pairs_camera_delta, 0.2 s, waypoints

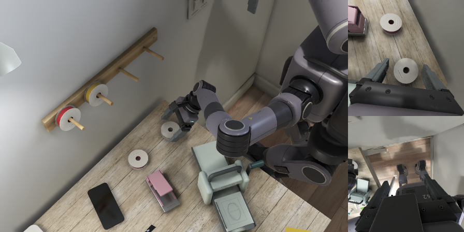R 290 -386 1375, -1 53 85, 65 -64 40, 94. L -15 42 1479, -55 59 59, -33 -81 49, 87. Camera 2071, 1 -53 -85

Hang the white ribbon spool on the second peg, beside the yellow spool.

R: position x=+0 y=+0 z=-1 | L: position x=+0 y=+9 z=+14 rotation rx=+0.6 ry=+0.0 rz=+0.6 grip=-3
